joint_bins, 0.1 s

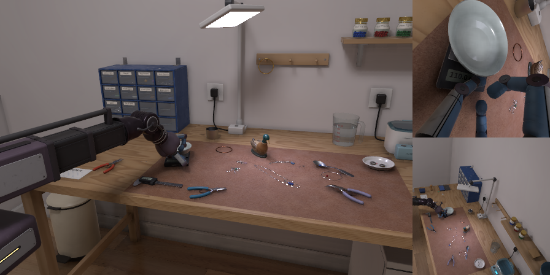R joints -73 86 90 -1 -47 61, 287 747 28, 21 65 -73, 94 7 34, 11, tips 0 2 146, 17 9 108, -17 10 108. Torso joints 487. Camera 717 -258 491, -30 89 -33, 95 31 -3

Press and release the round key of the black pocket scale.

128 124 124 128 136 128 21 128 127 128 128 128 128 128 128 128 128
